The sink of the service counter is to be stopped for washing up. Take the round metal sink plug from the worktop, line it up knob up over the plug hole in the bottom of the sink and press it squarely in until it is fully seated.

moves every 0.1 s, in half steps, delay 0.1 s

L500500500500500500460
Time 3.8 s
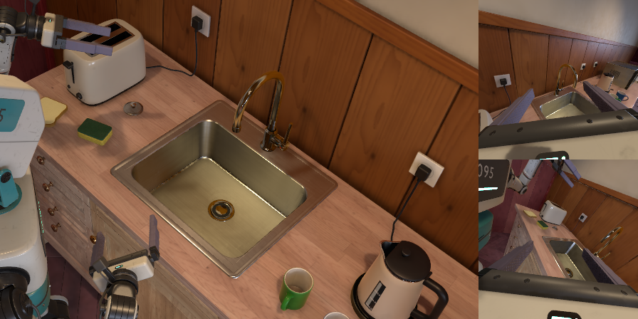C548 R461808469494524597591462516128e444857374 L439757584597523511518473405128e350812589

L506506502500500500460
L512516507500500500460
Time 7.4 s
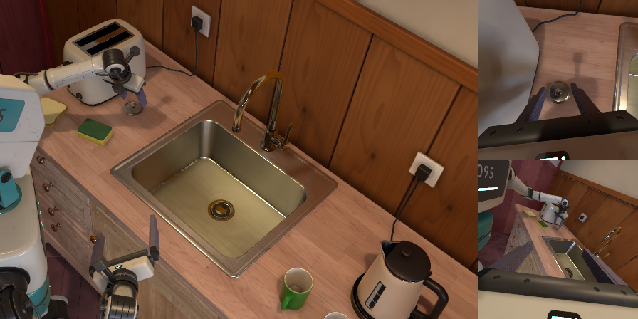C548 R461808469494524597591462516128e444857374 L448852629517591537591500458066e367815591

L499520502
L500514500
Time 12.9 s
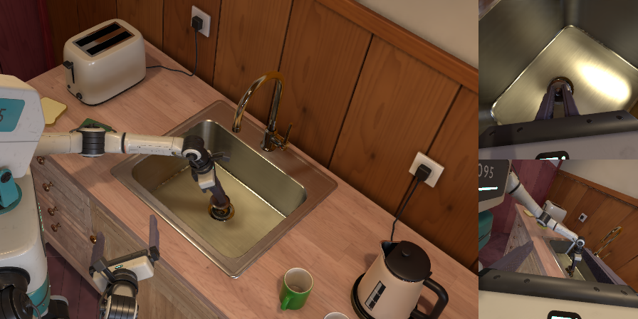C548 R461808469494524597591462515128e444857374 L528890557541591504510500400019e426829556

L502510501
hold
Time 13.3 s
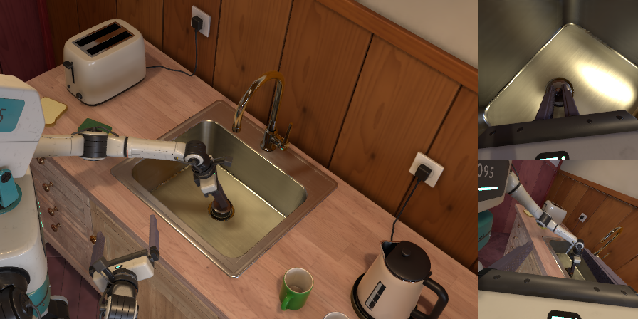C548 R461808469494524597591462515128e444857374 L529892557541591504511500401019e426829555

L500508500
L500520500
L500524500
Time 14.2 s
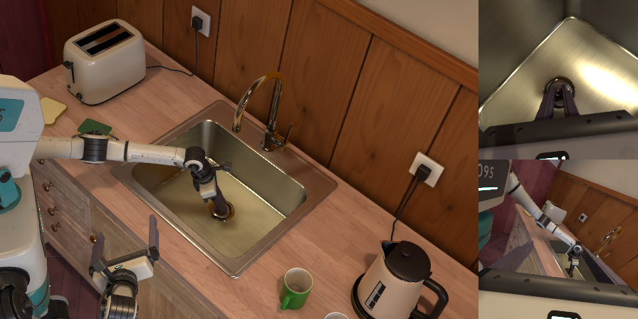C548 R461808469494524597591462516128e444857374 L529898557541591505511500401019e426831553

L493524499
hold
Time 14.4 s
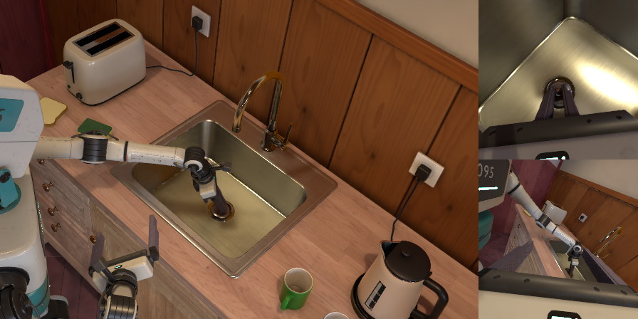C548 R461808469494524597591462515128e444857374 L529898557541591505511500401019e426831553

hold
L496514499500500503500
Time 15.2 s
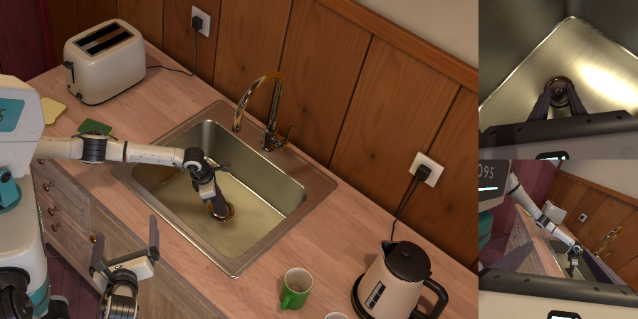C548 R461808469494524597591462516128e444857374 L528899557542591505511500401050e425832554

L502496501
L501488498
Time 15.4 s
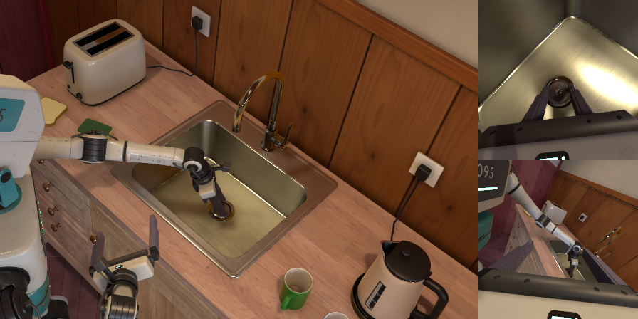C548 R461808469494524597591462516128e444857374 L528898557542591505511500401050e425832554

L497476498
L491458495
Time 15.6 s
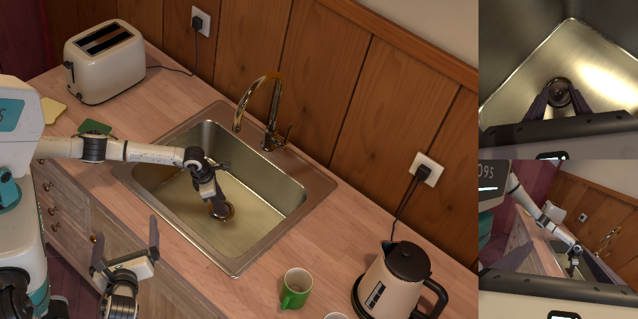C548 R461808469494524597591462516128e444857374 L528896557542591505511500401050e425831555

L482442491e480502522
L469434481500500497500
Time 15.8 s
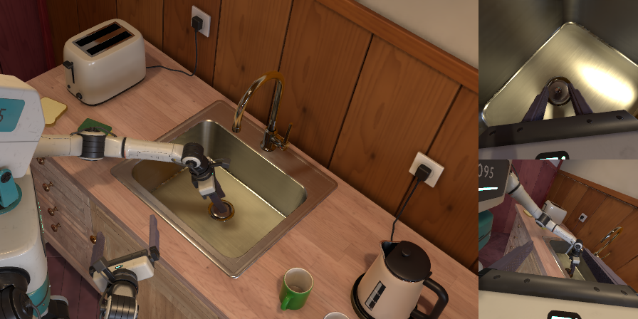C548 R461808469494524597591462516128e444857374 L527891556542591505511500401050e424831556

L459436475501500496500
L451440472501500496500
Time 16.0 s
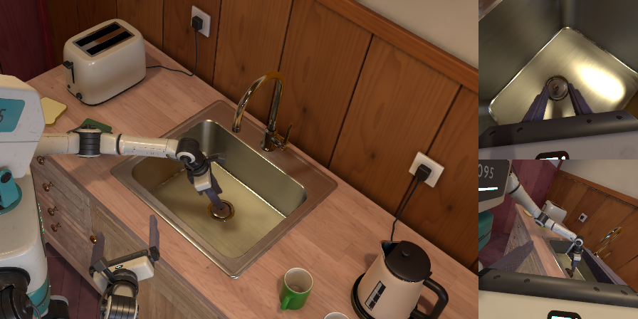C548 R461808469494524597591462516128e444857374 L522882553544590505511500401050e419832562

L448446466501500496500
L446456465500500497500
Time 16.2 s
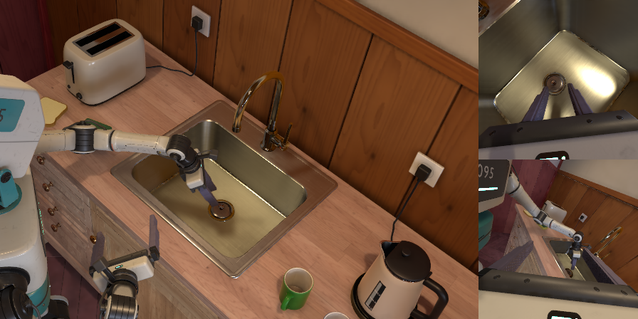C548 R461808469494524597591462516128e444857374 L516876550546589506511501401050e414833565

L451464469500500497500
L465476477
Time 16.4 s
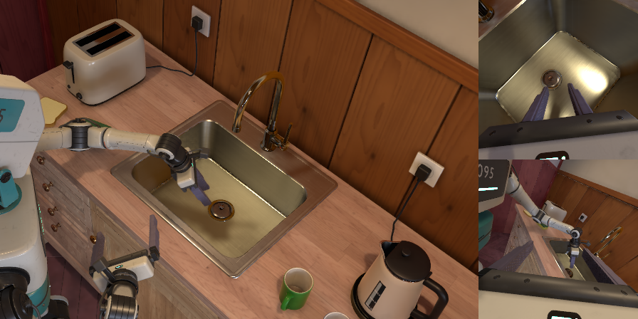C548 R461808469494524597591462516128e444857374 L511871546548588506511501401050e411833568

L478486485498500499500
L491494493
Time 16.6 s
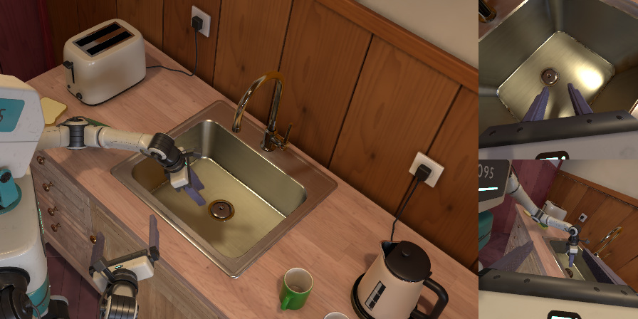C548 R461808469494524597591462516128e444857374 L508870545548588506511501401050e410834569

hold
L500502500
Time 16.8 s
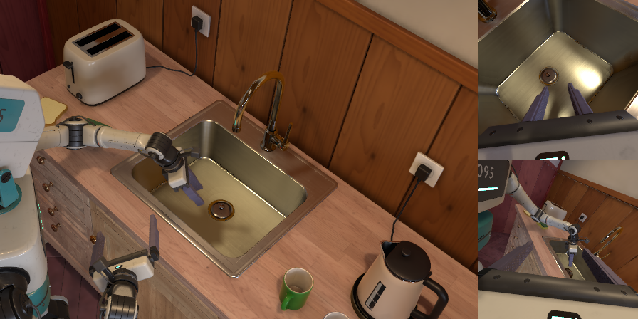C548 R461808469494524597591462516128e444857374 L508869545548587506511500401050e409834569

hold
hold
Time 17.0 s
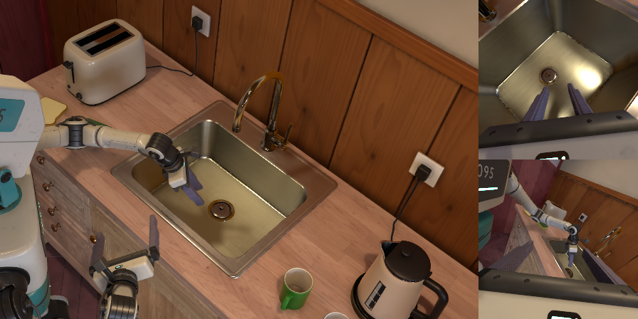C548 R461808469494524597591462516128e444857374 L508869545548587505511500401050e410834569

L500500500
hold
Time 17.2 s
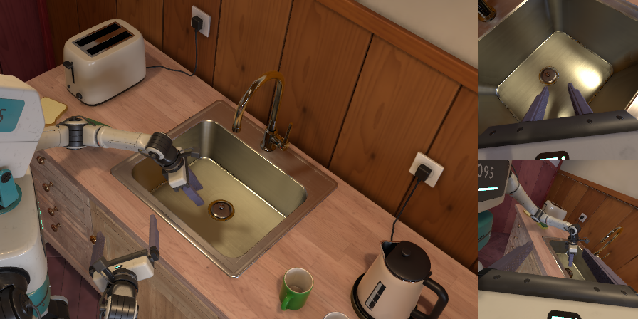C548 R461808469494524597591462516128e444857374 L508869545548588505511500401050e410834569

hold
hold
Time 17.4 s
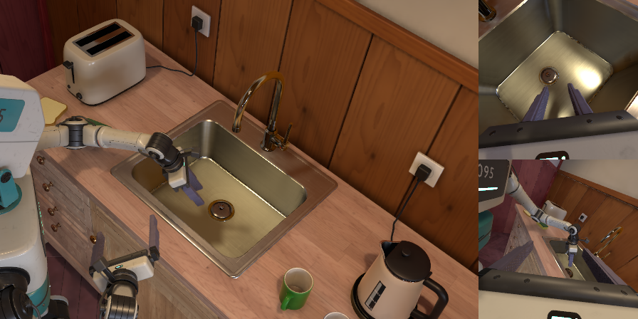C548 R461808469494524597591462516128e444857374 L508869545548588505511500401050e410834569

done
